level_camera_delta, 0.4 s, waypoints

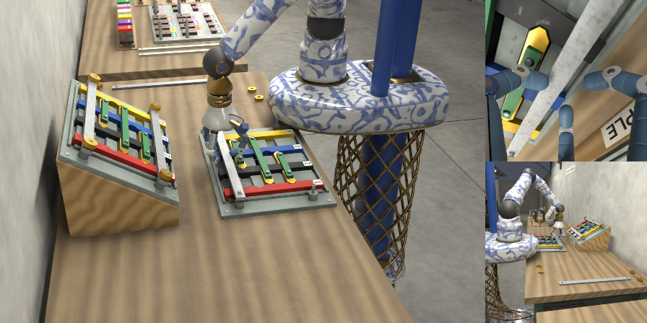R -55 737 1285, 1 100 0, -98 1 -18, 42, tips 0 -29 133, 25 15 132, -25 15 132. Base. Camera 784, 0 51 86, 100 0 0

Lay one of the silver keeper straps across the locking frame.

R496500499500500500501t500499500i500500500m500500500 B500500500
